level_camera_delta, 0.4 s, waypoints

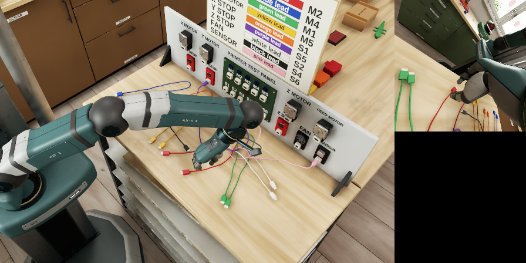R 18 913 591, -8 98 17, -91 0 -41, 13, tips 15 26 125, 15 67 125, 7 43 74. Base. Camera 1009, -1 78 62, 100 1 0

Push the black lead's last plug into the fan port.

R439528615495478498501t500500500i500501500 B500500500
